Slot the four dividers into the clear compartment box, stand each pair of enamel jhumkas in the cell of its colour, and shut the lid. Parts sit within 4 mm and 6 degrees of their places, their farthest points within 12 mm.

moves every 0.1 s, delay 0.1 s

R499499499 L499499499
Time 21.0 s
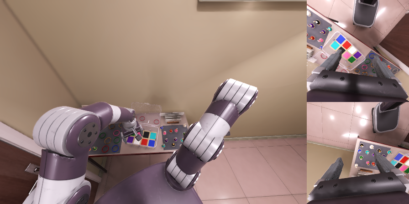C545 R593665337499600500410499456094e561554306 L470658325500600500410500456094e456552277

B503500495
B511500483
B522499468
B532498454
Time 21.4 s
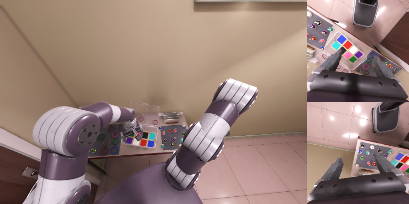C545 R593665338499600500410499456094e560554308 L469657326500600501410500456094e455552279

B539497442
B543496435
B546496431
B545496433
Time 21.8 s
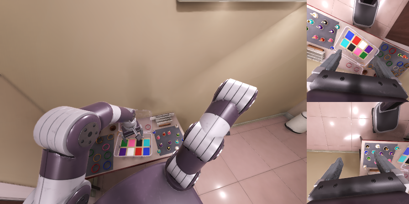C545 R593665337499600499410499456094e561554306 L470658326500600500410500456094e457552277

B540497439
B534497448
B526498461
B515499477
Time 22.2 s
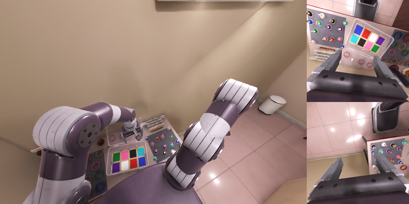C545 R593665336499600499410499456094e561554304 L470658325500600500410500456094e457552276

hold
hold
L500499496
hold
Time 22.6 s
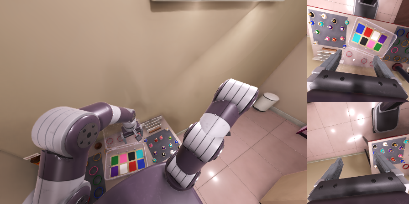C545 R593665337499600500410499457094e560554306 L470657325500600501410500456094e456552277

hold
hold
hold
hold
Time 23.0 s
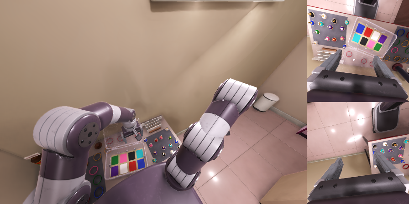C545 R593665337499600499410499456094e561554305 L470658325500600500410500456094e456552277

hold
L499500498
R499503499e501505501 L499504499e501505500
R499510500e501512501 L500510499e501511500
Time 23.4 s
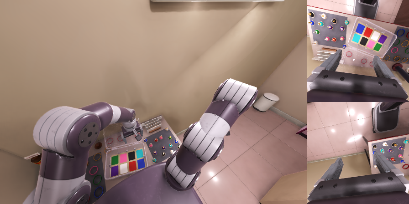C545 R593665337499600500410499456094e561554306 L470658326500600500410500456094e456552278

R499516499e500518500 L500516499e501517500
R500521499e501521501 L499521499e500521501
R500525499e503524503 L499525499e501523503
R499523499e502522502 L499522499e501522502
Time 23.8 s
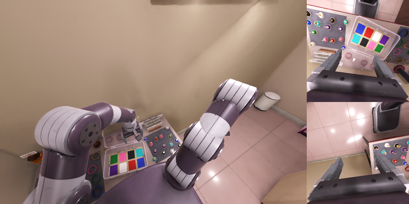C545 R593667337499600499410499456094e561555307 L470659325500600500410500456094e456553278

R499519499e500521500 L499520499e500521500
R499519499e500521500 L499520499e500521500
R499520498e501521500 L499520498e501521501
R500520499e501521501 L500520499e501520501
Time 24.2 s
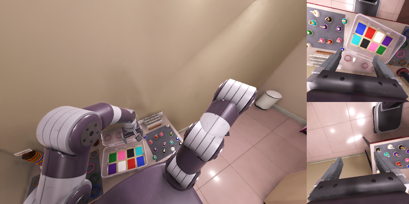C545 R593667337499600499410499456094e561555307 L470660325500600500410500456094e456553278

R500518499e501520500 L500519499e501520501
R499519499e500520500 L500519499e500520500
R499517499e500519500 L499517499e500520499
R499518499e500520500 L499518499e500520499
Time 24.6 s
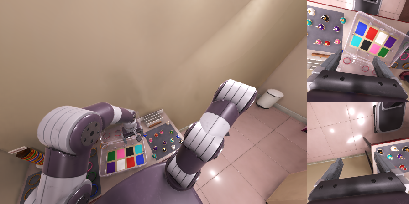C545 R593667337499600499410499456094e561555307 L470659325500600500410500456094e456553278

R499520499e500521500 L499520499e500521500
R500519499e500521500 L499519499e500521500
R500514499e499518498 L500515499e500518498
R500508499e498513498 L500509499e500513497
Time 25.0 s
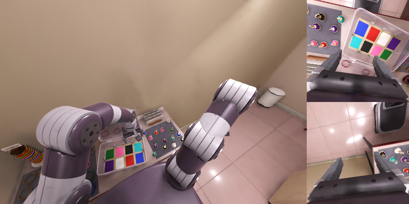C545 R593666337499600499410499456094e561554306 L470659325500600500410500456094e456552278

hold
hold
hold
R499500499
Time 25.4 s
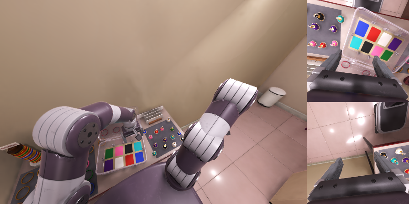C545 R593665337499600500410499456094e561554306 L470658326500600500410500456094e456552277

hold
R497499500500501500460 L498500497500500500460
R493499503500503500460 L493501494500500500460
R485499507500506500460 L486502489500500500460
R473500514501511500461 L475504481500500500468
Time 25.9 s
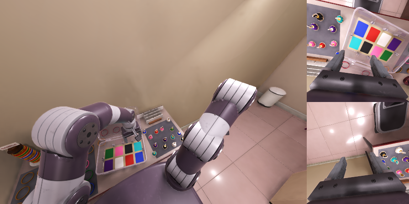C545 R591665339499600499409499460047e559554307 L468658324500600500410500456054e455551276

R462500521501516500500 L464506473
R453500526501520501500 L456508465
R448500529501522501500 L452509462500501500500
R446500530501523501500 L449510461
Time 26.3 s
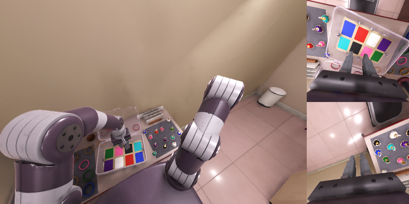C545 R574665349500600500401500484017e550553312 L452661312501600501410501456031e446547270

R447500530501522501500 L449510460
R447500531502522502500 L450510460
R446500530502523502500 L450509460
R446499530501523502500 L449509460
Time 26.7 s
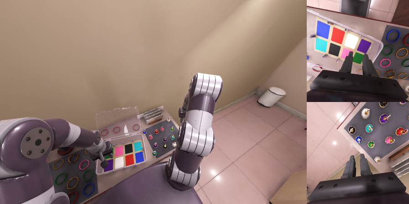C545 R551666363500600501402499519017e539555319 L429666295501600501410501457031e435546264

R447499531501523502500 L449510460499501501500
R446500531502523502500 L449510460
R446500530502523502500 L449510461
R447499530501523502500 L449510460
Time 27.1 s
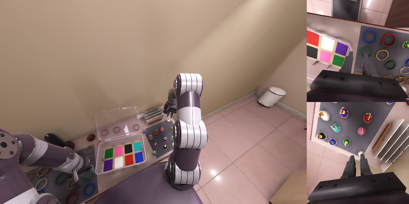C545 R528666377499600502414498552017e527559327 L407670278501600501409502458031e420548258

R448500530501522502500 L450509460
R450502529501521502500 L453509462
R453504527501520502500 L456509465499501501500
R459506524502518502500 L461507470
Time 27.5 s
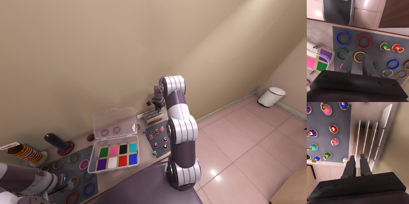C545 R506667390499600503436497577017e516568335 L386675262501600501409502458031e406553250

R466508520502515502500 L467505474
R475510515501511502500 L475504479
R484511511501508502500 L482503484
R492510506501504501500 L487502490
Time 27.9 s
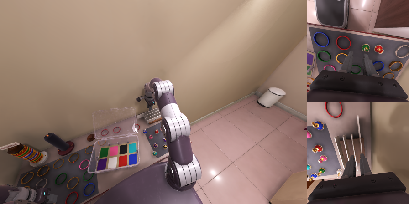C545 R492671398498600504453496588017e510577340 L373677252501600500409501459031e399556244

R497507502 L492501494
R500503501
R501501500
R501500499500501500500
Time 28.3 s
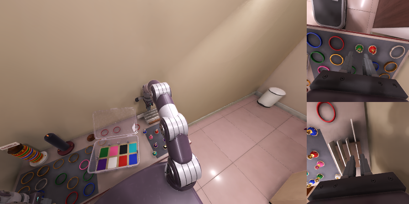C545 R491674399498600505455495589017e509578340 L370678250501600500409500459031e398557244

hold
hold
R501499500
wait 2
L501498499
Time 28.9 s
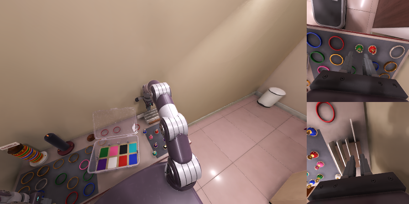C545 R491674399498600504456495590017e509579341 L370678250500600500409500459031e398557244

hold
hold
R506504502 L501499499
R510510504
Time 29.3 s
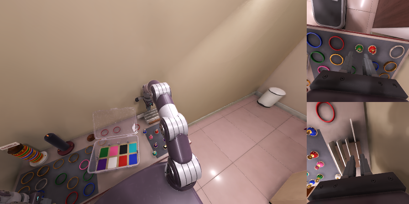C545 R492675400498600504456495590017e510579341 L370678250500600500409500459031e398557244

R513516506
R513520506
R509520503
R503516501
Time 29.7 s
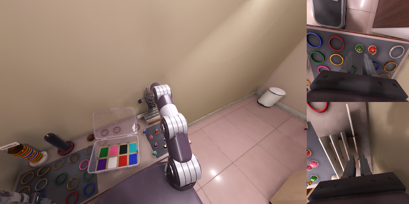C545 R496683402498600504456496590017e511585344 L370678249500600500409500459031e398557243

R500510500
R500505499
R501502499
R501501499500500501483
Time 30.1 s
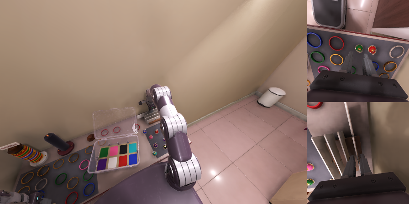C545 R496687402498600504456495590017e511587345 L370678250500600500409500459031e398557243

hold
hold
hold
R501498499
R501492499
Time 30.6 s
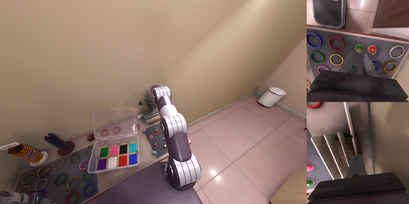C545 R496687402497600504456495590003e511587345 L370678250500600500409500459031e398557243

R501484499
R502473500
R506465502
R517468507
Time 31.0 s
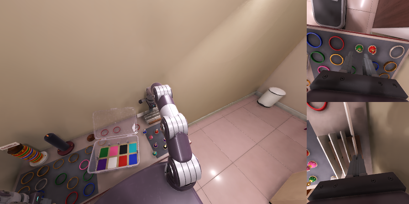C545 R497678402497600505456495590003e513581343 L370678249500600500409500459031e398557243

R528476510
R533487503
R532492490
R527494469500500499500
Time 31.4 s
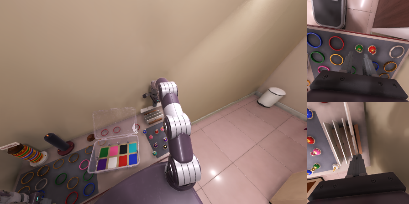C545 R508670404497600504456495590003e520575341 L370678249500600500409500459031e398557243

R522494450
R518493440
R515494436
R509495434
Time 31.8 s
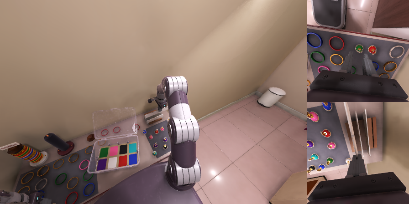C545 R517667383498600506456494590003e524560327 L370678250500600500409500459031e398557244

R501496434498501500500
R490496436498502500500
R478497439498503500500
R466498446498504500500
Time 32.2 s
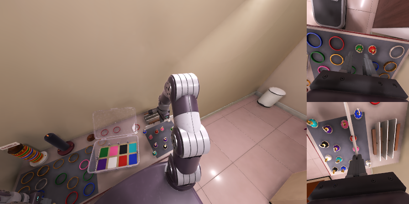C545 R515665355498600505458495591003e522550310 L370678250500600500409500459031e398557244

R456498453498504500500
R449499459498504501500
R446500464498505501500
R444500466498505501500
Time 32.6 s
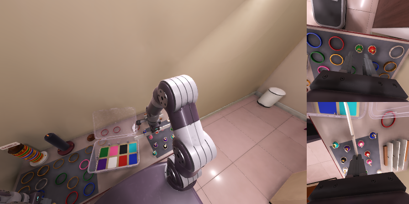C545 R495664336500600504464497593003e513548301 L370678250500600500409500459031e398557244

R444499467498505502500
R446499468498505502500
R449500469498504501500
R455500473498504501500
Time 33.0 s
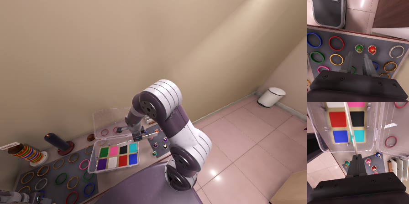C545 R471664322501600502471498596003e501550296 L370678250500600500409500459031e398557244

R461499477498503501500
R469499481498503501500
R477499485 L502499500
R485499490
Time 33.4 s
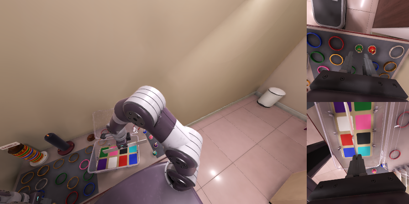C545 R456665314501600500476500597003e494552293 L370678250500600500409500459031e398557244

R491499494500501501500
R496499497
hold
hold
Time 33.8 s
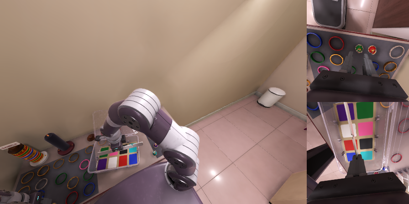C545 R452664311500600500476500597003e493553293 L370678250500600500409500459031e398557244

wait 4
R502499499
hold
hold
hold
R496503500500501500500
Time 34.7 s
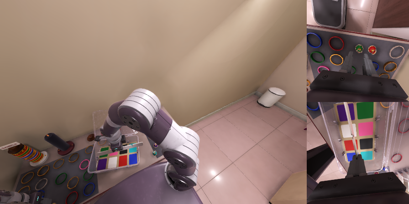C545 R452664311500600500476500597003e493553292 L370678250500600500409500459031e398557244

R490506499500503500500
R484510499500504500500
R482513499500504501500
R483515498500504501500
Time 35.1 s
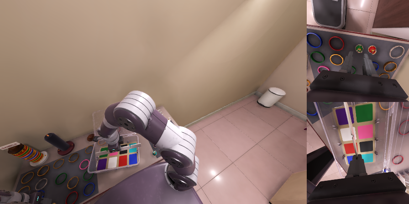C545 R446668311501600500481500598003e486557294 L370678250500600500409500459031e398557244

R486516498500503501500
R492518499500502502500
R498519500
R500517500
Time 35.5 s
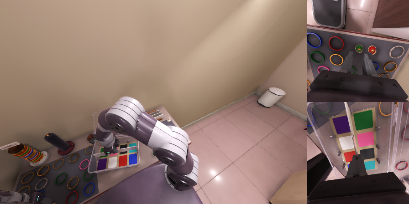C545 R441676311501600500485500599003e480563295 L370678250500600500409500459031e398557244

R501515499
R502514499
R502513499
R501512499
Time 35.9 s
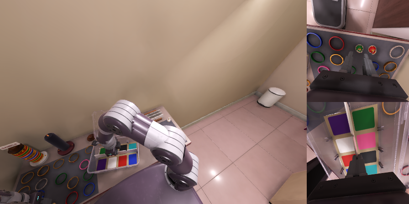C545 R441683311499600500485500599003e477567296 L370678250500600500409500459031e398557244

R501510500
R502508500
R502506499
R502504499
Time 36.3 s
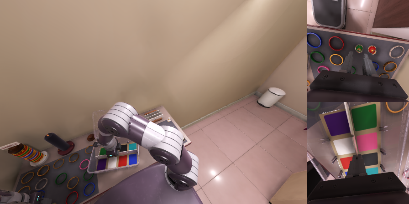C545 R441686311500600500485500599003e476569297 L370678250500600500409500459031e398557244

R503503500
R503503500
hold
hold
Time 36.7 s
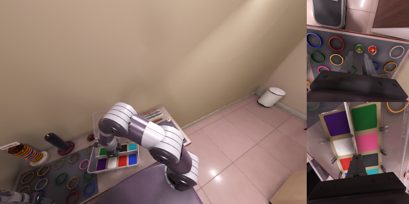C545 R441687311499600500485500599003e476570297 L370678250500600500409500459031e398557244

R501499500500500500500
hold
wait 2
R501499500500500500515
hold
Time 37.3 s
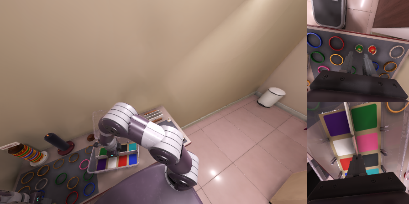C545 R441687311499600500485500599003e476570297 L370678250500600500409500459031e398557244

hold
hold
hold
R502495499500500499500
R503489499
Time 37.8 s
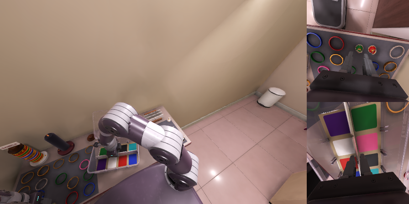C545 R441686311499600500485500599018e476569297 L370678250500600500409500459031e398557244

R507478501
R511468505500499500500
R524467512500498499500
R537472520500497499500
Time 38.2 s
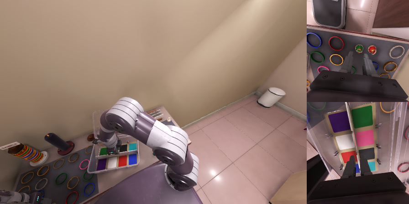C545 R446675314500600500483500599018e484560296 L370678250501600500409500459031e398557244

R548481527500495500500
R554490531500494500500
R555496533500495499500
R555498536501495499500
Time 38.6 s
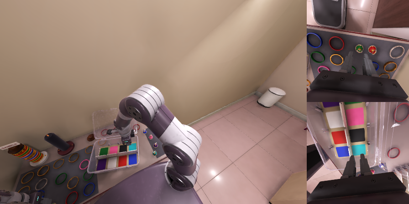C545 R467669326499600499476501597018e498554301 L370678250501600500409500459031e398557244

R551499541501494499500
R545500546501494499500
R540500552501494499500
R534500555501493499500
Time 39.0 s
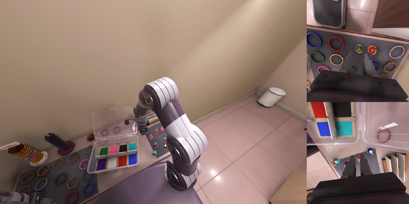C545 R487669346498600499467500595018e508554311 L370678250500600500409500459031e398557244

R528500556501494499500
R522500554501495499500
R517502549501495499500
R514504542501496499500
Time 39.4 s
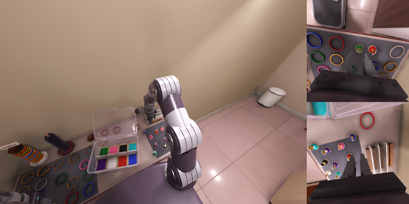C545 R496670369499600499459501591018e513561324 L370678250500600500409500459031e398557244

R512506533501497499500
R509508525501497500500
R506507515
R503507507
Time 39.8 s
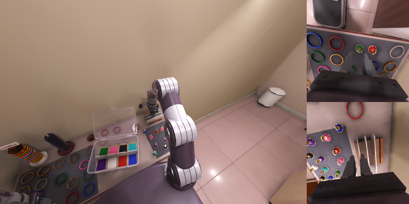C545 R500673380499600499456501590018e514567331 L370678250500600500409500459031e398557243

hold
R501501500
R501500500
hold
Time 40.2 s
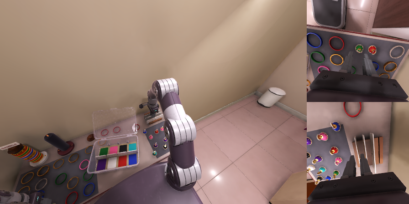C545 R500674381499600499456500590018e514568332 L370678250500600500409500459031e398557244

hold
R502505500
R503512500501500499500
R503517501
R502520501
